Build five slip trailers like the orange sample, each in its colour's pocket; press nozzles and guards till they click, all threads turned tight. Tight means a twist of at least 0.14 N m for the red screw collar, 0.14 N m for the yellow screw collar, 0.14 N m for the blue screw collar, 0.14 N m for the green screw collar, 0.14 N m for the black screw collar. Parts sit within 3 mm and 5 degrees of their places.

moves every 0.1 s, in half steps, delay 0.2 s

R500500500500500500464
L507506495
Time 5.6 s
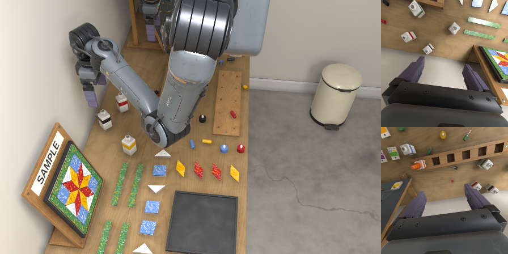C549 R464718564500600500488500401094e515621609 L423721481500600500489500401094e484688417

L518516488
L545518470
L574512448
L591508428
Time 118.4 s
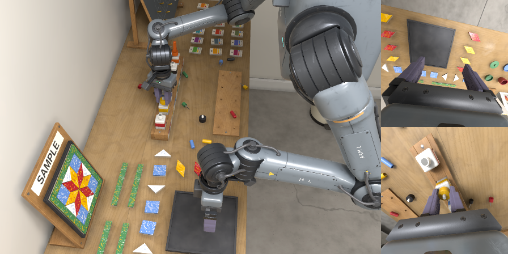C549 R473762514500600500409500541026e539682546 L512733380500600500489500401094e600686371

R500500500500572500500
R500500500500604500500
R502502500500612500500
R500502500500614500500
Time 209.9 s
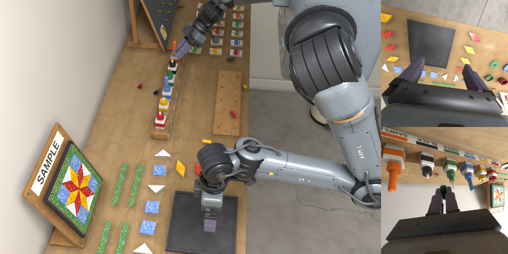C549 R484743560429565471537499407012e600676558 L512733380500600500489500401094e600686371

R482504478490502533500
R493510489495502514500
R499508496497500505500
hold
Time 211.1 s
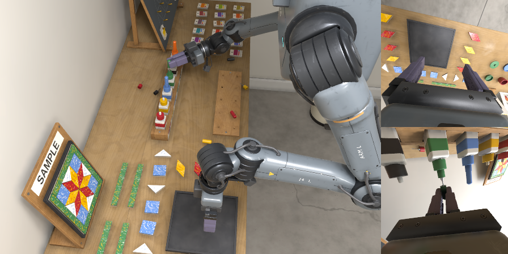C549 R477747552408521468533500406012e596686544 L512733380500600500489500401094e600686371

R500516500501500498500
R502514500501500496500
R504520501
R508524500502502493500
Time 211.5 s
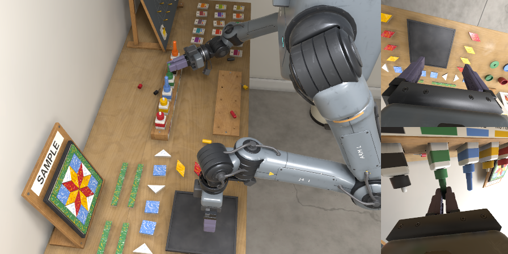C549 R477751552408521468533500406012e594687544 L512733380500600500489500401094e600686371

R509528502504502491500
R507530502503502489500
R507532502
hold
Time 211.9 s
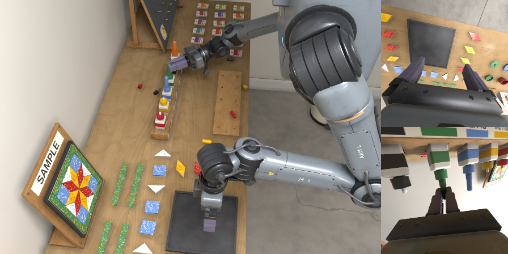C549 R477751552408521467534500406012e594687545 L512733380500600500489500401094e600686371

R508532500
R506522499502502493500
R504512499501502496500
R502504500501502498500
R501496498
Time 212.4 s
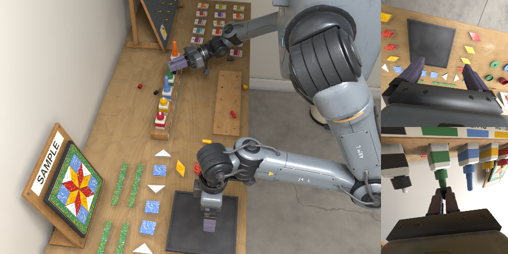C549 R477751552408521467534500406012e594687545 L512734380500600500489500401094e600686371

R500494498500500500500
hold
hold
hold
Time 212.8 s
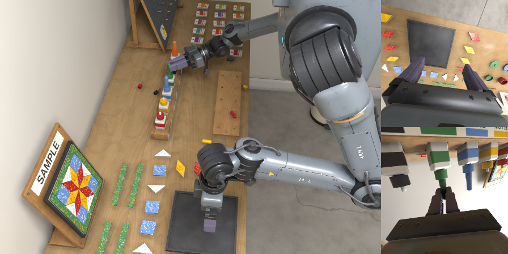C549 R477750551408521468533501406012e594687544 L512733380500600500489500401094e600686371

R500502500500500500516
R500506500
hold
R502498500
R509482502
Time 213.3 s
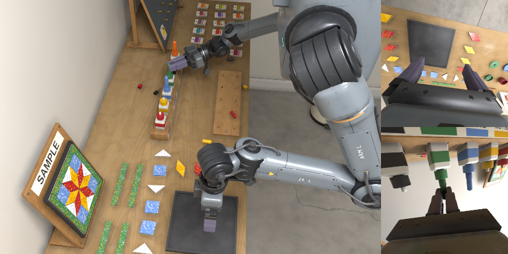C549 R477751551408521468533500406012e594687544 L512733380500600500489500401094e600686371

R514466505499500496500
R502456501506500482500
R486454493512500464500
R468472487518502448500
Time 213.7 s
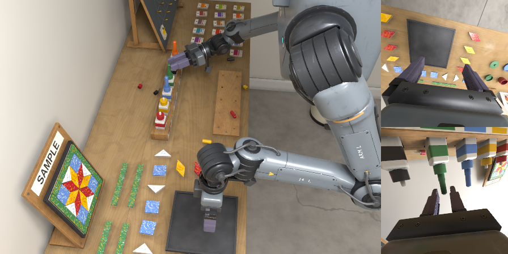C549 R479747552408522468533500406028e598686545 L512733380500600500489500401094e600686371

R462496487520508438500
R463506493514530441500
R471508501510552448500
R479512499503570454500
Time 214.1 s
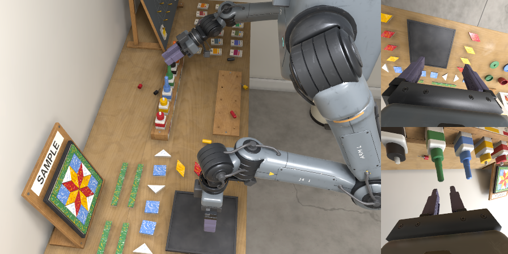C549 R473741549422558475531499405028e598683550 L512733380500600500489500401094e600686371

R482508502498582459500
R486508501493590463500
R490508500488594468500
R493512496483596473500
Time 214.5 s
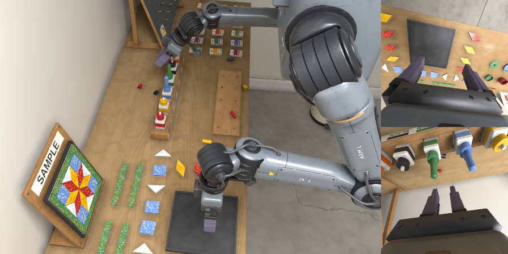C549 R467742550445583510480499402028e586691541 L512733380500600500489500401094e600686370

R494518493480596478500
R494522493477598483500
R494526491477598489500
R491536490478598495500
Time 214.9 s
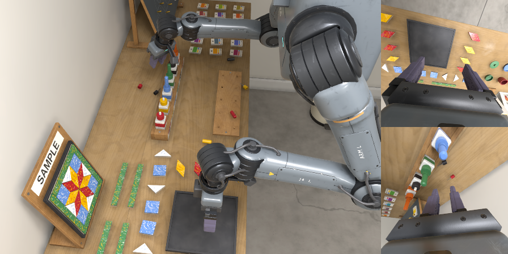C549 R465745549479594527419499441028e567695532 L512733380500600500489500401094e600686371

R491546490481596498500
R491566490486590501500
R494584493490582502500
R497586497494552501500
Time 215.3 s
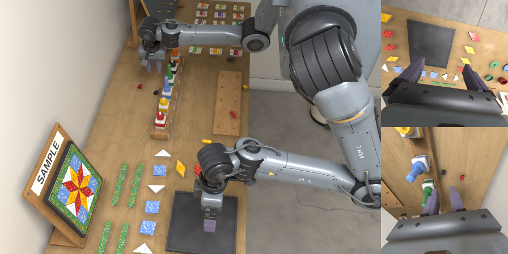C549 R463752547502599517401500513028e552694524 L512733380500600500489500401094e600686371

R500576498499520502500
R502554500
R500534500
R498516500500500500500
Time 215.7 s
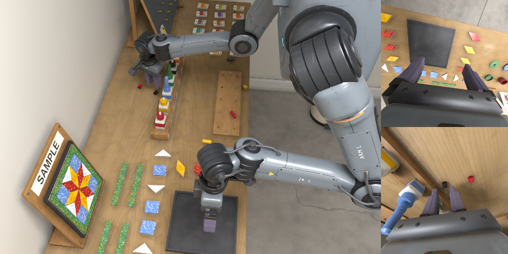C549 R462771546506599510415500552028e542692518 L512733380500600500489500401094e600686371

R500504500
hold
hold
R500504500502498501493
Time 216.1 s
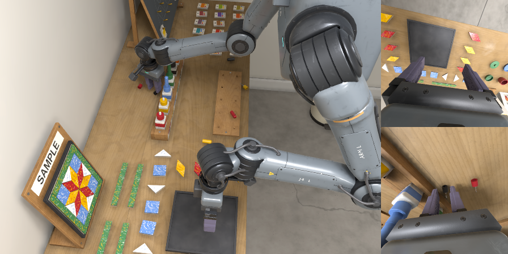C549 R462775546507599510415501553028e541692517 L512733380500600500489500401094e600686371

R498504499
R498510499500500502500
R498516499
R498528499
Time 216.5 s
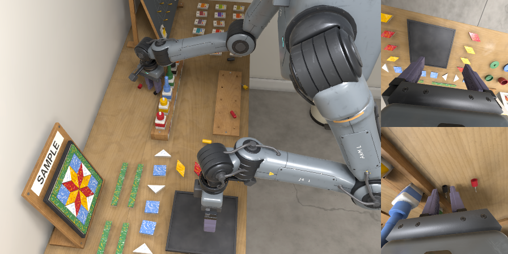C549 R462775546507599511415501553029e540692517 L512733380500600500489500401094e600686371

R500530498
R498522500
R498516500
R500512500
